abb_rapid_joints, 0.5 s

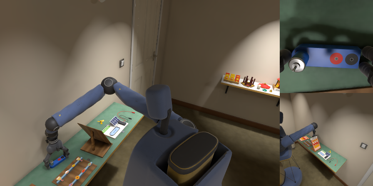R joints 111 -17 -119 80 -58 26 -92, 682 351 808, -1 0 -100, 19 -98 -1, 119, tips 0 -71 177, 15 71 179, -15 71 179. Torso joints 568. Base. Camera -394 632 1950, 62 -61 -49, -67 -74 7
MoveAbsJ [110.9,-17.3,-118.6,79.8,-58.2,25.6,-91.8], vmax, fine, tool0;
g_MoveTo 119.4;
Set_thumb [0.0,-71.4,176.9];
Set_index [15.2,70.5,178.9];
Set_middle [-15.2,70.5,178.9];
Set_torso [568.0];
Set_base [0.0,0.0,0.0];

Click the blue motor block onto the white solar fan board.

MoveAbsJ [110.7,-17.5,-118.8,79.6,-58.2,25.3,-91.9], vmax, fine, tool0;
g_MoveTo 117.3;
Set_thumb [0.0,-68.7,176.3];
Set_index [15.2,66.8,177.6];
Set_middle [-15.2,67.0,177.5];
Set_base [0.1,0.0,0.0];
